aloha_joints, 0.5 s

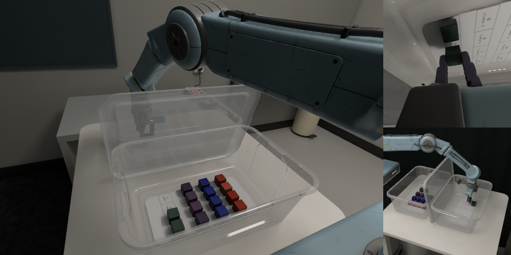R joints -21 79 -11 49 -4 63 -6, 717 199 54, 0 0 -100, -1 -100 0, 25. Torso joints 595. Base. Camera 100 298 441, 79 -37 -49, -39 -92 6
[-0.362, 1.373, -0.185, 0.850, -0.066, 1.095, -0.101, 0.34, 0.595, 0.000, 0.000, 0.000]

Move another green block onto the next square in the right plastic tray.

[-0.358, 1.426, -0.182, 0.803, -0.064, 1.093, -0.095, 0.00, 0.595, 0.000, 0.000, 0.000]
